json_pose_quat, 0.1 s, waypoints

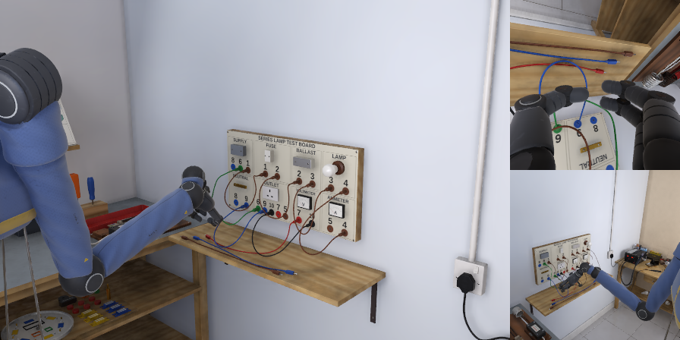R 897 -282 928, 61 12 -78, 20 93 30, 18, tips 0 -21 158, 15 19 160, -15 19 161. Base. Camera -832 -1059 1577, 92 31 -24, 32 -95 -1
{"arm": {"position": [0.897, -0.282, 0.928], "rotation": [0.309, 0.143, 0.934, 0.111], "gripper": 0.018, "thumb": [0.000, -0.021, 0.158], "index": [0.015, 0.019, 0.160], "middle": [-0.015, 0.019, 0.161]}, "base": [0.000, 0.000, 0.000]}

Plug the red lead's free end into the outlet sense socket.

{"arm": {"position": [0.927, -0.258, 0.912], "rotation": [0.282, 0.078, 0.950, 0.108], "middle": [-0.015, 0.019, 0.160]}}
